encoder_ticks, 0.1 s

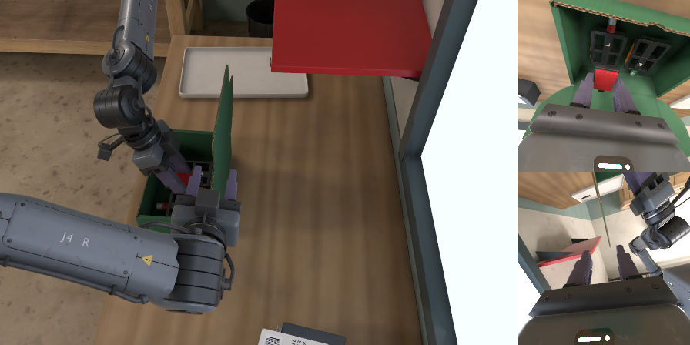R joints 38 49 -65 66 -63 57 1, 412 -210 288, -11 97 -20, -99 -9 9, 45. L joints 25 5 -92 80 -3 -77 99, 302 -89 117, 40 4 -91, -9 100 0, 37. Torso joints 743. Base. Camera 568 -713 937, -11 63 -77, 99 17 0
2476,2601,1304,2799,1326,2695,2061,45,2328,2103,1003,2958,2011,1169,3180,37,743,0,0,2048

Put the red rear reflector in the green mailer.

2476,2601,1304,2800,1326,2695,2061,45,2329,2086,981,2897,2015,1214,3198,31,743,0,0,2048
